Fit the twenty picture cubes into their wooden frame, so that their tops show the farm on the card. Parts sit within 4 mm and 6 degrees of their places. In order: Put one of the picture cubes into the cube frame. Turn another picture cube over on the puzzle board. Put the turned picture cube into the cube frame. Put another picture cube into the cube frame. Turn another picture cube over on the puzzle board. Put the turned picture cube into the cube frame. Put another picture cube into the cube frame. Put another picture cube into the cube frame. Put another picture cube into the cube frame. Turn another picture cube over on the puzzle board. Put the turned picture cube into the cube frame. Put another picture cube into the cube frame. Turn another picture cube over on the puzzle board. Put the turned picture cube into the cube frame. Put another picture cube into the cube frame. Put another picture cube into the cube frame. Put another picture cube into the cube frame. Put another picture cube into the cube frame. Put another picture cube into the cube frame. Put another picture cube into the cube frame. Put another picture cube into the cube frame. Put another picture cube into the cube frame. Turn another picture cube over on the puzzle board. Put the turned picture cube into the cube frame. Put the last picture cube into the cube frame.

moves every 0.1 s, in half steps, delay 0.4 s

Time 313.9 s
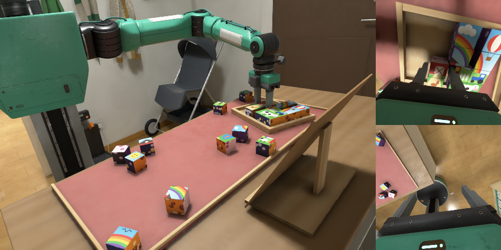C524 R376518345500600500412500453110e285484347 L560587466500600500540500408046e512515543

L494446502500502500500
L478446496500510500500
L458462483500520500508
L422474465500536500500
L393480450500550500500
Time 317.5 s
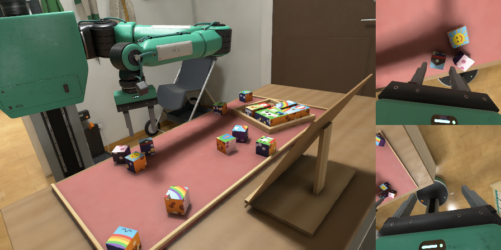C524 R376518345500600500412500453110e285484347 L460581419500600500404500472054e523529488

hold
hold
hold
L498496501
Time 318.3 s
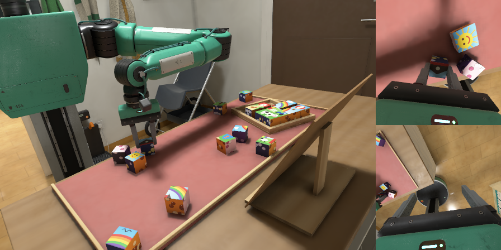C524 R376518345500600500412500453110e285484347 L461589419500600500404500474039e522532488

L517446510500506500500
L537464521500514500500
L573478538500528500500
L602484553502538499500
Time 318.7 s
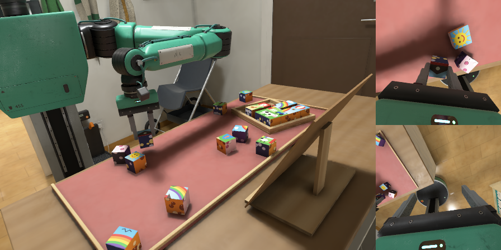C524 R376518345500600500412500453110e285484347 L461579419500600500403500474039e523528488

L616490561502542499500
L616492561500544500500
L616496559499546498500
L616496559501546498500
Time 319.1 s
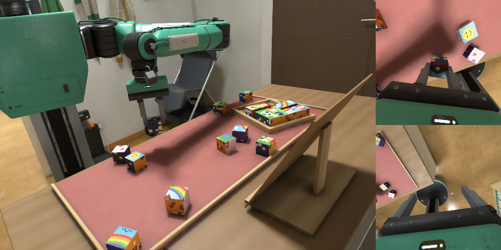C524 R376518345500600500412500453110e285484347 L478573428499600500400499496039e523523505

L616498559501546498500
L616498559502546499500
L616498559500546500500
L616498559500546500500
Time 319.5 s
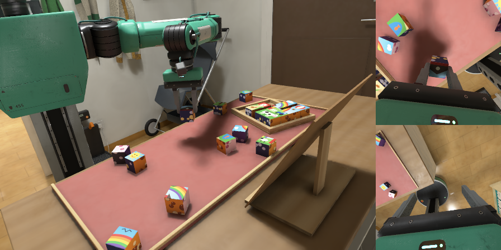C524 R376518345500600500412500453110e285484347 L500572439500600500403500524039e518518530

L616498559501544498500e483496536
L616498559501544498500e488500524
L616498559500546500500e492500515
L615500558500546500500e498500507
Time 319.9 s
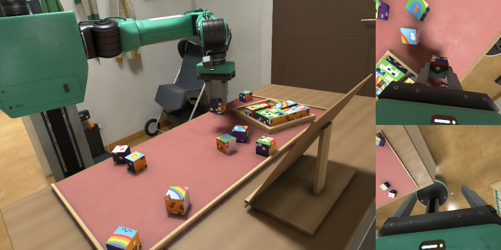C524 R376518345500600500412500453110e285484347 L524572452499600500416499554039e511514544

L616506559499546498500
L611508557501544498500
L586508543501534498500
L554504524501522498500
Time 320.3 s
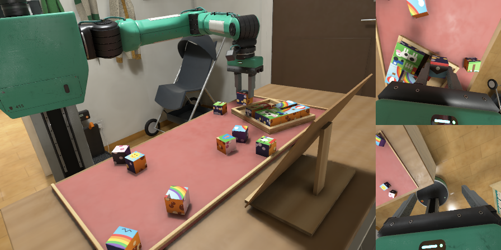C524 R376518346500600500412500453110e285484347 L552573466499600500441500581039e509514548

L524500512499512498500
L505498503
hold
hold
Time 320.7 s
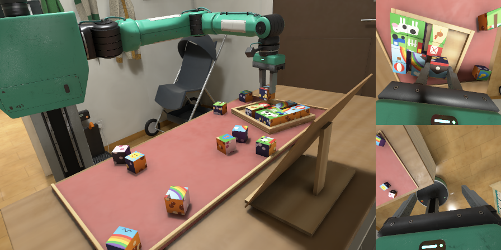C524 R376518345500600500412500453110e285484347 L568574474500600500458500591039e510514547

hold
hold
hold
L496496499
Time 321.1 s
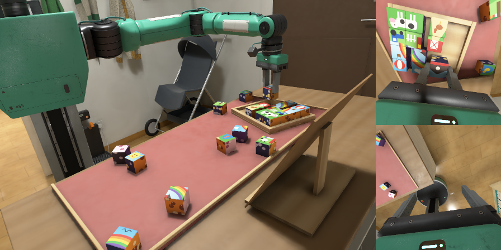C524 R376518345500600500412500453110e285484347 L569575475500600500460500592039e510514547

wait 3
L498518501
L500538500
L500548500
L500544500
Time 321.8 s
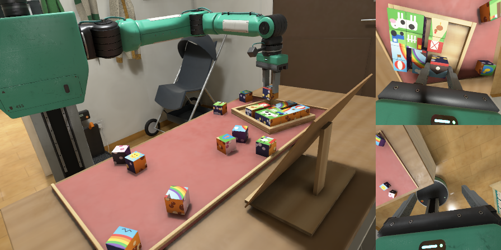C524 R376518345500600500412500453110e285484347 L568574474500600500460500592039e510514546

L495534495
L492518488
L497508480
L501502481
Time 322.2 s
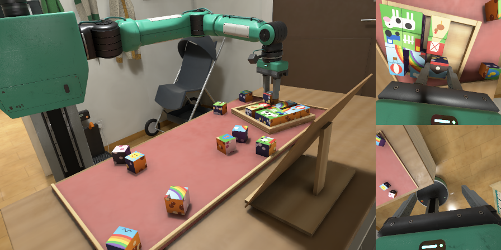C524 R376518345500600500412500453110e285484347 L569583474500600500460500592039e511515545

L503500487
L500500494500500500510
L498500499500500500507
hold
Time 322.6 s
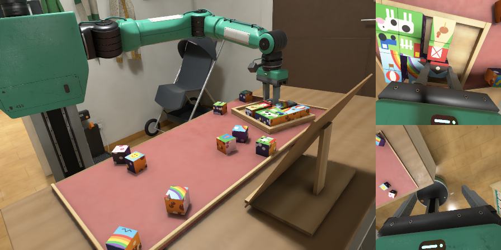C524 R376518345500600500412500453110e285484347 L569587471500600500460500592039e512516543

hold
hold
hold
hold
